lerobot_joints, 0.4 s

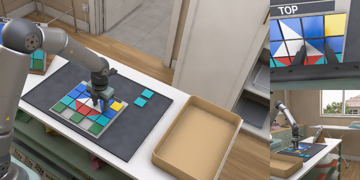R joints -6 30 -14 111 11 41 -15, 517 -48 898, 0 0 -100, 0 -100 0, 45. Torso joints 508. Base. Camera -135 -557 1818, 63 33 -70, 53 -85 7
{"j1.pos": -5.6, "j2.pos": 29.8, "j3.pos": -14.1, "j4.pos": 110.7, "j5.pos": 10.6, "j6.pos": 40.7, "j7.pos": -14.6, "grip.pos": 41, "t1.pos": 508.3, "forward.pos": 0.0, "left.pos": 0.0, "turn_left.pos": 0.0}

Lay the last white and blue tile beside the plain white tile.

{"j1.pos": -5.6, "j2.pos": 29.8, "j3.pos": -14.0, "j4.pos": 110.7, "j5.pos": 10.6, "j6.pos": 40.6, "j7.pos": -14.6, "grip.pos": 55, "t1.pos": 508.3, "forward.pos": 0.0, "left.pos": 0.2, "turn_left.pos": 0.0}
